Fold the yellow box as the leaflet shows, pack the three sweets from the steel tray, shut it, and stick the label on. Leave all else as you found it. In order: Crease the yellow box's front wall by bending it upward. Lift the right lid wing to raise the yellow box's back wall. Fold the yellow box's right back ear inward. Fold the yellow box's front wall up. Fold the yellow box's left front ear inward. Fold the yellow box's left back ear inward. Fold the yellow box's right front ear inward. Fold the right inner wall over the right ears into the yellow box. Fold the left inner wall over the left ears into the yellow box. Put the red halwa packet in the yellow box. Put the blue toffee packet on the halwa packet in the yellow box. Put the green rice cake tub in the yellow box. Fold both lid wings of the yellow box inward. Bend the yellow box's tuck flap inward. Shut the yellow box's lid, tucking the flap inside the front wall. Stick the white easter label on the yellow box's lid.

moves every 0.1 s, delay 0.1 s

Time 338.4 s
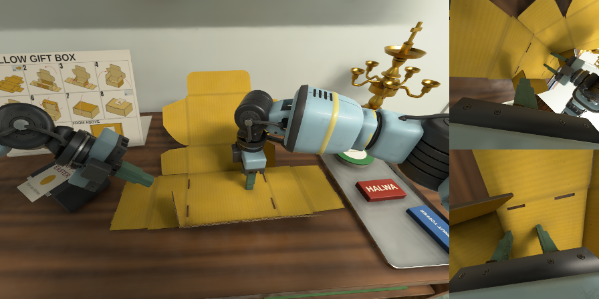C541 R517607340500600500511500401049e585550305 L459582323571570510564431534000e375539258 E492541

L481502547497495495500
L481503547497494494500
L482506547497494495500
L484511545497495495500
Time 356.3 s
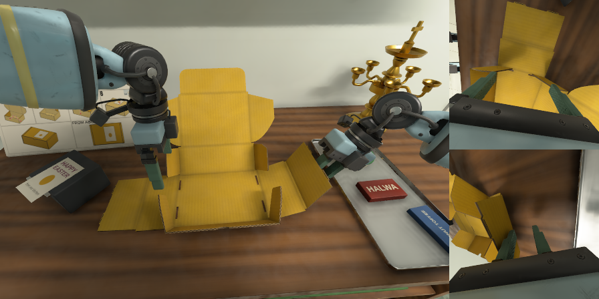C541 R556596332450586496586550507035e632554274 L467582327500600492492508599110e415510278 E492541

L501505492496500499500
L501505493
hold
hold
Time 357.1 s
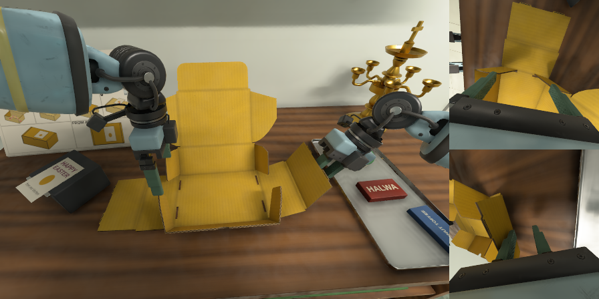C541 R556596332450586496586550508035e632554274 L467583324500600494492505600110e413508276 E492541

R499499501 L501509500506500500500e492505499
R495493500500500498500 L501508500
R490487499500500497500 L501508499499500500487
R486485499500500496500e493491510 L501509498499501500500
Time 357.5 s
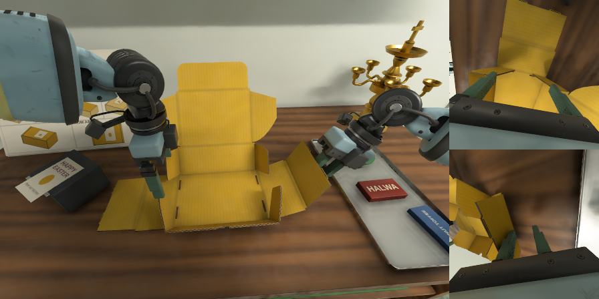C541 R554593331452588496587548507035e631553275 L468584324500600501491499600100e411509275 E492541

R484486499500500496500 L500508499499501500482
R483487499501500496500 L500509499
R482489499501500496500 L500508500500500500485
R481491499500500497500
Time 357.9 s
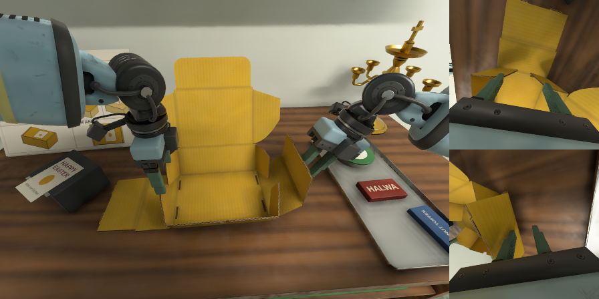C541 R547587330457590497590543508034e626550281 L468586324499600501492499600067e411509276 E492541

R481492499500500498500 L501507500499500499486
R480494499 L501508499
R479495499 L500507500500500500487
R481497499 L500509500
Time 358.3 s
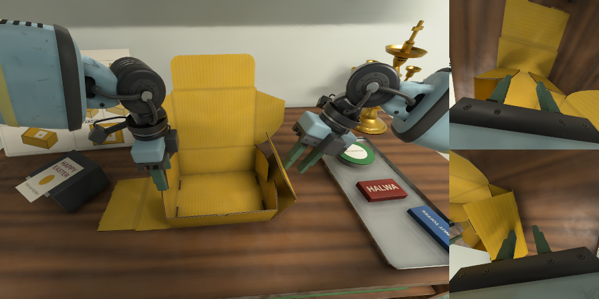C541 R539584330459591497591541508034e621549286 L468587324500600501492499600040e411510276 E492541

R483498499 L500508500500500500487
R486500499 L500509499499500500500
R490501499 L500507500
R494501500 L500507500
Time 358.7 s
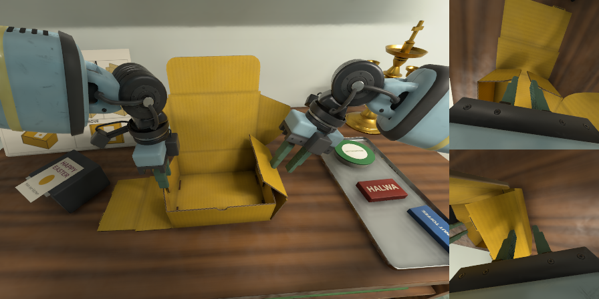C541 R533583329459591497591541508035e618549288 L468589324500600500492500600026e411511276 E492541

hold
hold
L500506500500500500489
hold
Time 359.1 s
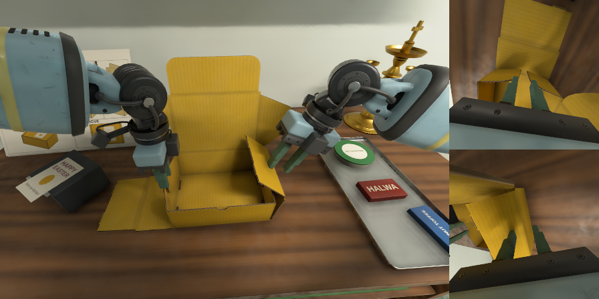C541 R532583329459591497591541508035e617549289 L468589324500600501492499600025e411511277 E492541

hold
hold
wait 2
R495505500499500504521
R489509499499500507500
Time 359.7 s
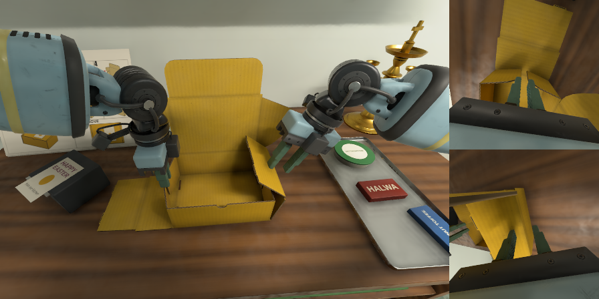C541 R532583329459591497591541508035e617549289 L468590324500600501492499600014e411511277 E492541

R483509499499500508495
R480505499500500506487e494504504
R485504499500500497500e487495510
R491506500501500487504
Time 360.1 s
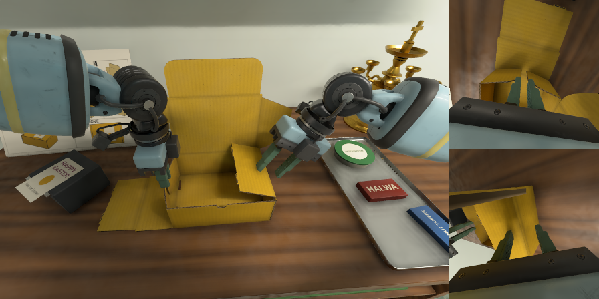C541 R526586329450586496586550507039e617552289 L468590324500600501492499600014e411511277 E492541

R494507500502500482500
R496508500502500481492
R499511500501500482500
R503514501501500481476
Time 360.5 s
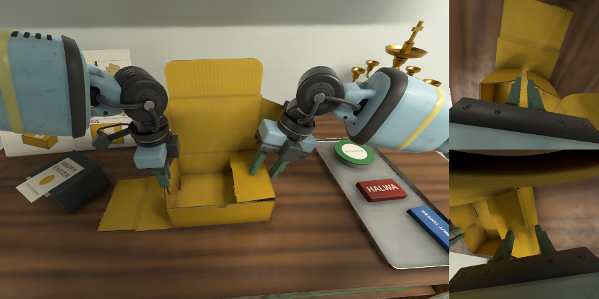C541 R523589329473596498596527508037e605547297 L468590324500600501492499600014e411511277 E492541

R506515501502500481500
R506516501503500483500
R504513502509501490500
R504511503516501497500
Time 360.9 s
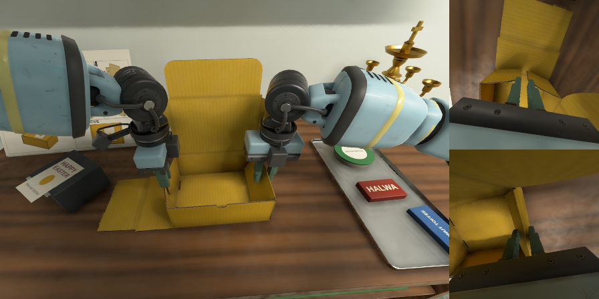C541 R524593329495600500600505508020e598545301 L468590324500600501492499600014e411511277 E492541

R504509504519500500500
R504509505519500500503
R503509505520500501500
R502508504520500501500
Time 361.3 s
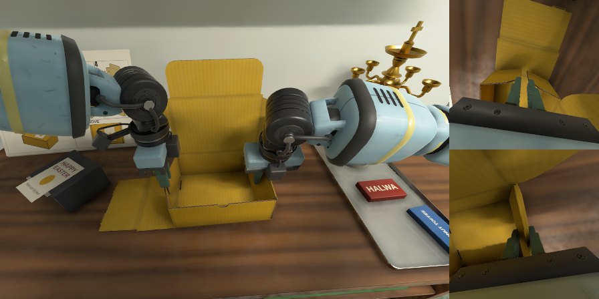C541 R525595330497597526600501508023e601545299 L468590324500600501492499600014e411511277 E492541

R503506504520500501500e508503496
R503505504518501501500
R502504502511501501500
R501504501504500500500 L500503500499500500500
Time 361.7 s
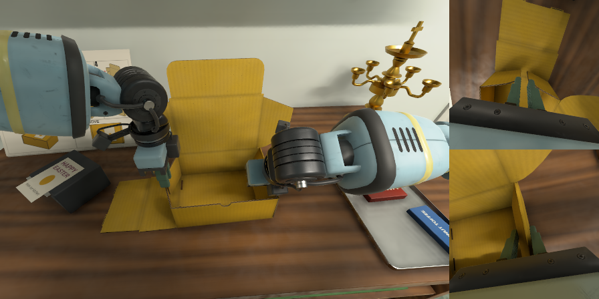C541 R525598331495584554600501508025e605548298 L468590324500600501492499600015e411511277 E492541

R501503501501500499490
R501503501500500499490 L500502500
R501503501499500499490
R500503501499501499490
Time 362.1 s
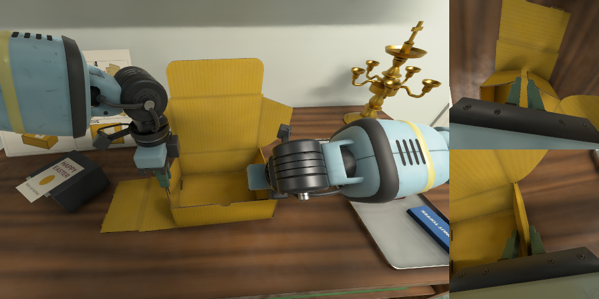C541 R525598331494583556600501509019e605548297 L468590324500600500492500600014e411512277 E492541

R500502501500501499491
R500502501500501499492
R500503501
R501505501
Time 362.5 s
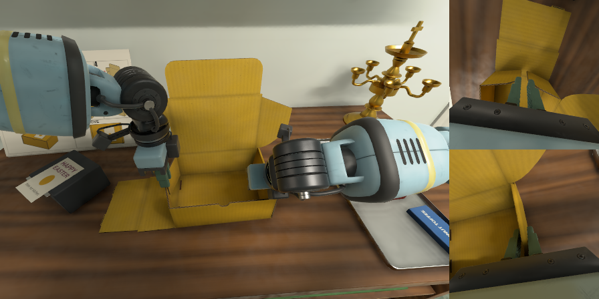C541 R525598331495583556600501509012e605548297 L468590324500600500492500600014e411512277 E492541

R501509501
R501514501
R500519501500501499500
R500525501
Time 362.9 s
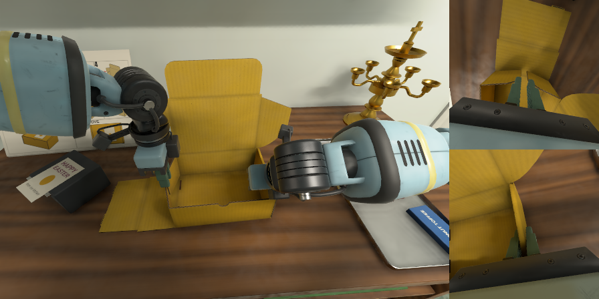C541 R526598332494582556600501509010e606548297 L467590324500600501492499600014e411512277 E492541

R499525501
R499521500
hold
R499519501
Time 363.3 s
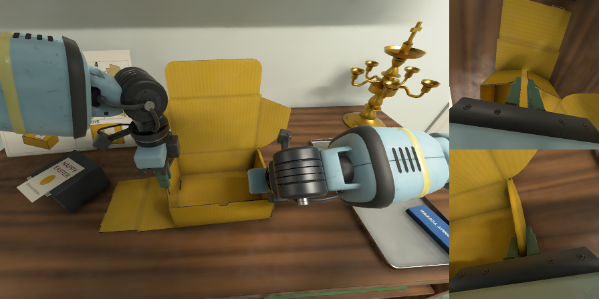C541 R526601332495582557600500509010e605550298 L468590324500600501492499600014e411512278 E492541

hold
hold
hold
hold
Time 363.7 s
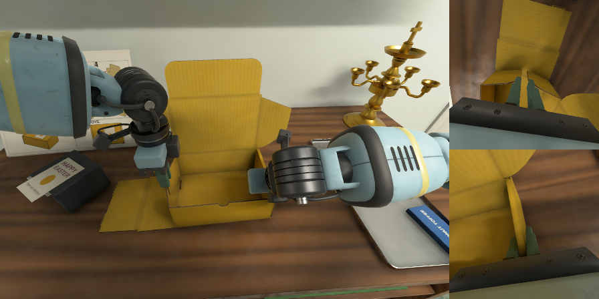C541 R526601332495583556600500508010e605550298 L468590324500600501492499600014e411512277 E492541

hold
hold
R499514502 L497491501499499500514
R499510502 L493483500499498500520
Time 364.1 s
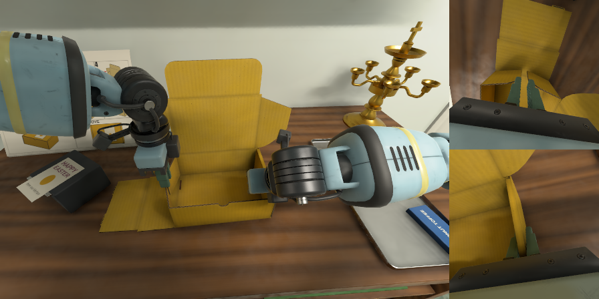C541 R526601332495583556600500508010e605550298 L467590324500600500492500600014e411511277 E492541

R499507502 L486490500
R499505502 L482507499
R499504502 L486521500500500500500
L498526501
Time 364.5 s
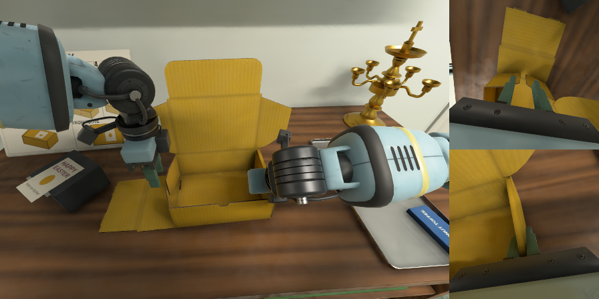C541 R526601331495583555600500508009e605549297 L462588323500600500490500600034e406512275 E492541

L515519502
L529509504500500500524e525502512
L535503505
L534502504500500500540
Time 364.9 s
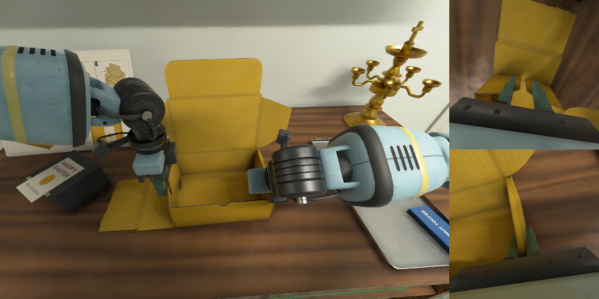C541 R526601331495583555600500508009e605549297 L468595324500600500490500600036e411514278 E492541

L528501503500500500535
L520501502500500500540
L514500502500500499530
L510500502
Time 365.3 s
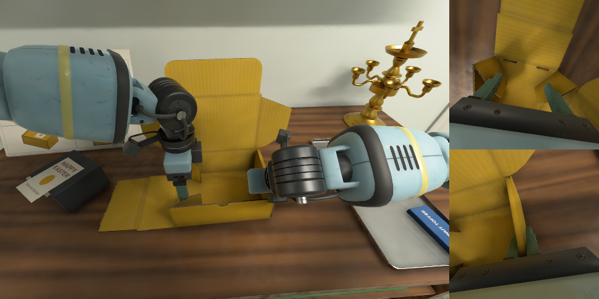C541 R526601331495583555600500508009e605549297 L480595325500600500490500600101e422515282 E492541

L506500502
L502500501500500500490
L496493500500500500490
L491483500500500500490
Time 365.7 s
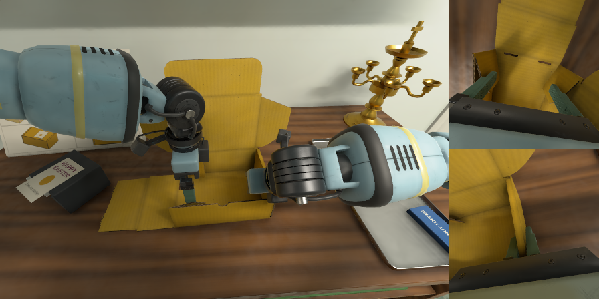C541 R526601331495583555600500508009e605549297 L482595326500600500490500599109e423515282 E492541

L487469499500500500490
L485462499500500500462e487480487
L490474500
L496492500
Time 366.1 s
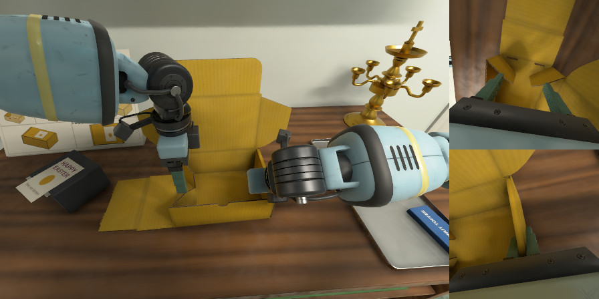C541 R526601331495583555600500508009e605550297 L477581325500600501490499599068e418508278 E492541

hold
hold
hold
hold
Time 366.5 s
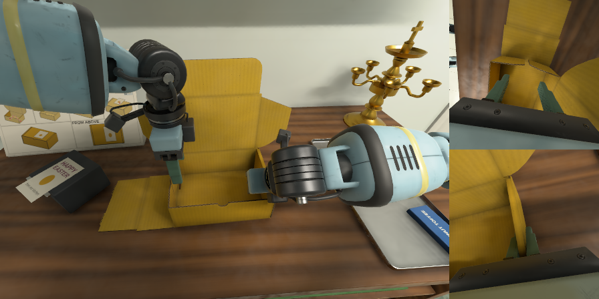C541 R526601331495583555600500508009e605549297 L476581325500600500490500600060e418508278 E492541

hold
hold
R507504502 L484501500500516500487
R513503503 L469502499500531500474
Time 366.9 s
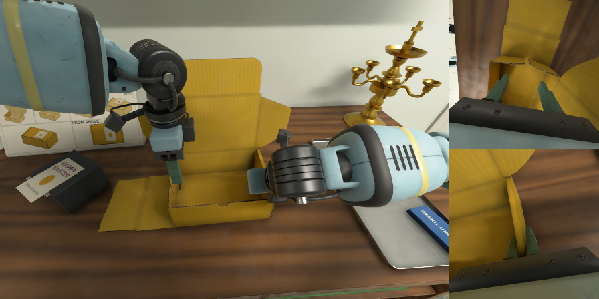C541 R526601331495583555600501508009e606549297 L474581325500600500499500600054e415509277 E492541

R516503503 L464507498499536500500
R517502503 L466511497499537500482e471512492
R518502503 L467515497500537500500e473511491
R517502502 L469518497500537500488
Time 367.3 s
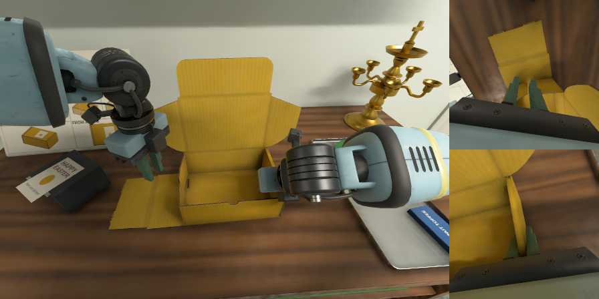C541 R533601332495583555600501508009e612549293 L459585324500600500552500586021e402514273 E492541

R516501502 L469519497499537500500
R516502503 L469519497499537500492
R511503503 L469520497500537500500
R505505501 L471521497500536500500e481513490
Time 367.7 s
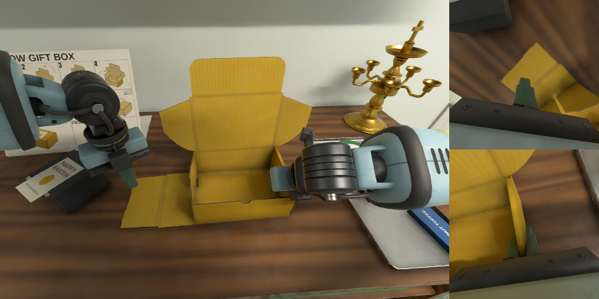C541 R538601332495583555600501508009e616549290 L447592322500600500586500551000e394520270 E492541

R502506501 L475525498500532500500
L481528499500526501500
L490528499500515501500
L497524500
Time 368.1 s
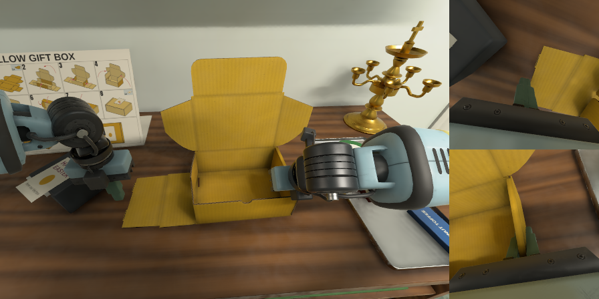C541 R538601333495583555600501508009e617549290 L437605322500600500600500509000e386528267 E492541

L500515501
L500505501
hold
hold
L505504503
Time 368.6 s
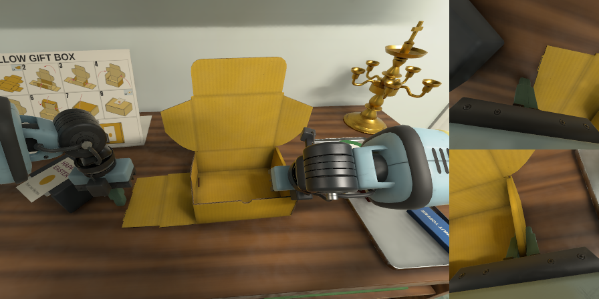C541 R538601333495583555600501508009e617549290 L437607322500600500600500509000e386529268 E492541

L510503506500500500500
L513503506
L512502504
L509502502
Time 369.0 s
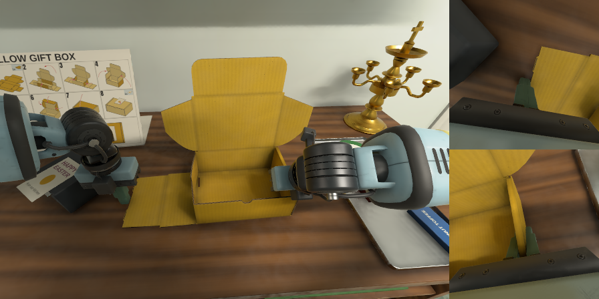C541 R538601333495583555600500508009e617549290 L440607323499600500600501509000e389530270 E492541

L506501502
L506500502
L506498502500500498500
L505495501501500493500
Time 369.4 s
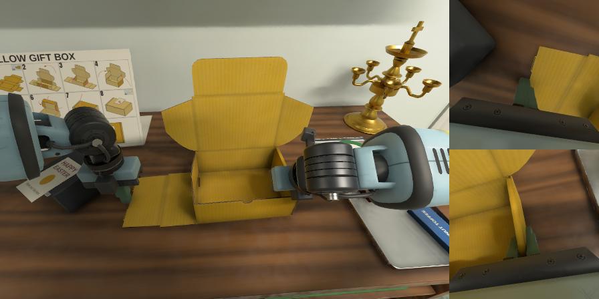C541 R539601333496583555600500508009e617549290 L440607323499600500600501509000e389529270 E492541

L504490501501500488500
L505487501501500486500
L506486501501500486500e486501487
L508485501501500487500
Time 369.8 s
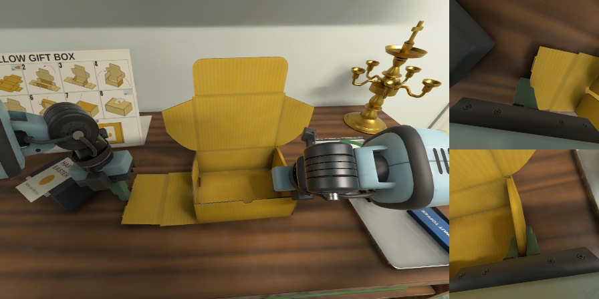C541 R539601333496583555600500508009e617549290 L440603323514599501599486509000e385531266 E492541

L511483501501500488500
L516481501501500489500
L521480502501500490500
L525484502500500493500
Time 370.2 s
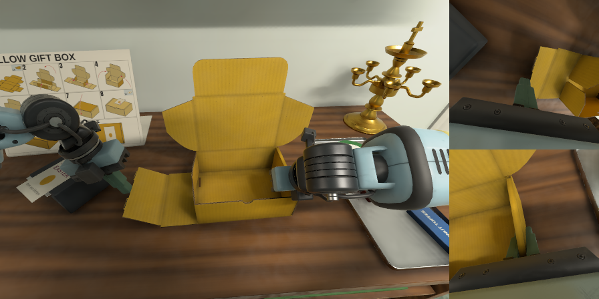C541 R539601333496583555600500508009e617549290 L445595324531595503595469508000e381531263 E492541

L527491503
L527500503
L525508503
L517517502e510504510
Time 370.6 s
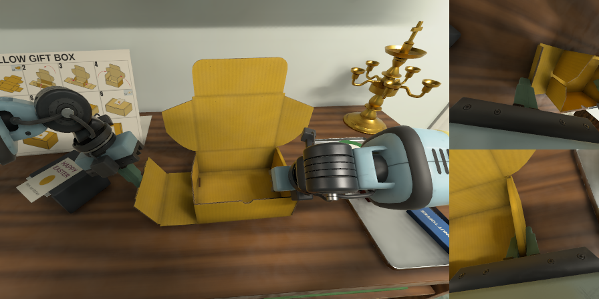C541 R539601333496583555600500508009e617549290 L455594325534594503594466508000e385531267 E492541

L511519501e506503506
L512504501
L517490501
L522480502
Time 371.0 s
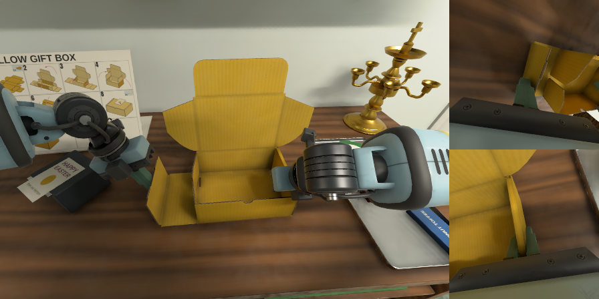C541 R539601333496583555600500508009e617549290 L460594325534594503594466508000e388530269 E492541

L524475503501500499517
L528479503501500498500
L531484504501500496540
L533494504501500491540e512502509
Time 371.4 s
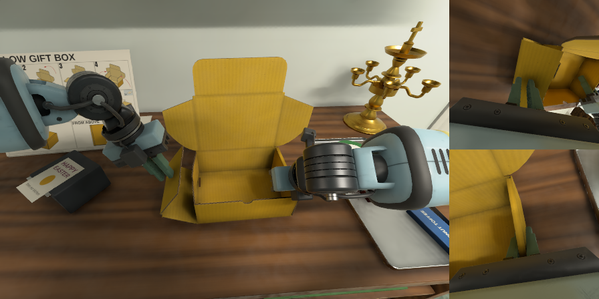C541 R539601333496583555600500508009e617549290 L470586326535593504593464508020e393527272 E492541

L530503504501500488528
L518505503500500492500
L506502502500500497500
hold
